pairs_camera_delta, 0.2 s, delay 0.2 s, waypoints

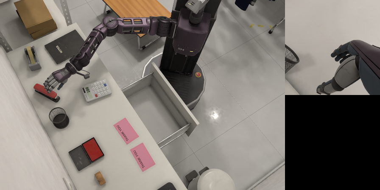R -433 -28 1364, -61 72 35, -33 17 -93, 66, tips 13 -1 105, 18 79 106, 3 77 105, -10 77 102, -24 80 90. Camera 2203, 6 -42 -91

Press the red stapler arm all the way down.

position x=-9 y=+3 z=+29 rotation rx=+14.2 ry=+9.8 rz=-6.4 grip=-7 thumb thumb_x=+0 thumb_y=+3 thumb_z=+0 index index_x=+0 index_y=-3 index_z=+0 middle middle_x=+0 middle_y=-1 middle_z=+0 ring ring_x=+0 ring_y=-1 ring_z=+0 little little_x=+1 little_y=-1 little_z=+1
